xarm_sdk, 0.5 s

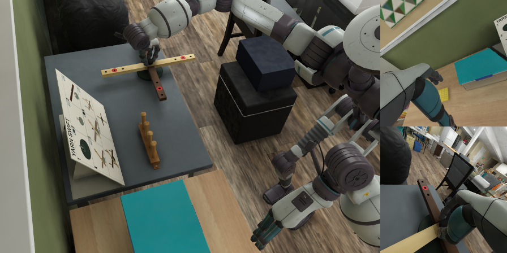R 576 -749 79, 0 -1 -100, -91 -42 1, 21, tips 22 37 153, 33 75 154, 9 81 154. L 766 235 344, 0 0 -100, -100 0 0, 119, tips 22 14 152, 30 -130 154, 6 -130 154. Base. Camera 1218 364 1210, -40 -47 -78, -82 57 8
right.set_servo_cartesian([575.9, -748.7, 78.8, 179.6, -0.6, -65.0])
right.set_gripper_position(148)
right.move_thumb(22.3, 37.0, 152.5)
right.move_index(33.3, 75.1, 153.6)
right.move_middle(8.7, 81.2, 154.3)
left.set_servo_cartesian([765.5, 234.8, 344.4, 179.7, -0.1, -90.0])
left.set_gripper_position(850)
left.move_thumb(21.5, 13.6, 151.9)
left.move_index(29.9, -129.6, 153.6)
left.move_middle(5.8, -130.1, 154.5)
base.move(0.0, 0.0, 0.0)

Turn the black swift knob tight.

right.set_servo_cartesian([575.3, -749.2, 79.7, 179.5, -0.5, -70.6])
right.set_gripper_position(48)
right.move_thumb(21.6, 41.8, 151.6)
right.move_index(33.4, 72.5, 153.3)
right.move_middle(8.6, 78.2, 153.4)
left.set_servo_cartesian([765.0, 234.6, 345.2, 179.8, -0.1, -90.0])
base.move(-0.1, 0.0, 0.0)
